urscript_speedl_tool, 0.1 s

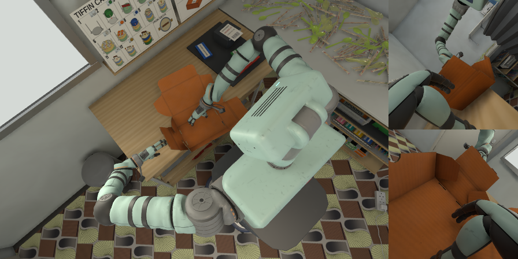R -62 975 416, 0 100 -1, -88 0 -47, 72, tips 13 -3 105, 18 82 105, 3 82 105. L -245 948 261, 50 75 43, -57 66 -49, 71, tips 13 2 105, 17 -81 105, 3 -81 105. Base. Camera 1764, -8 93 35, 100 9 0

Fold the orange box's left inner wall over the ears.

speedl(in_tool([0.005, -0.015, -0.009, 0.00, 0.01, 0.18]), a=5) # right
rq_move(25) # right
set_thumb([0.000, 0.000, 0.000]) # right
set_index([0.000, 0.000, 0.000]) # right
set_middle([0.000, 0.000, 0.000]) # right
speedl(in_tool([0.000, 0.001, -0.010, 0.01, 0.06, 0.06]), a=5) # left
rq_move(32) # left
set_thumb([0.000, 0.000, 0.000]) # left
set_index([0.000, 0.000, 0.000]) # left
set_middle([0.000, 0.000, 0.000]) # left
set_base([0.000, 0.000, 0.00])
